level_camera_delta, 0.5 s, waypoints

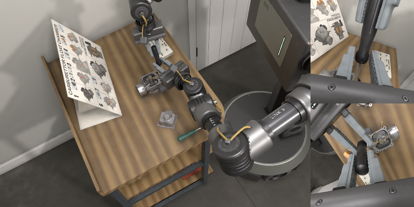R -114 936 759, 12 98 -13, -98 9 -19, 19. L -105 997 749, -63 17 76, 77 -1 64, 26. Base. Camera 1989, -10 86 49, 99 12 0

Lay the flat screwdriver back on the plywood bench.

R500500500500500500517 L500500500500500500474
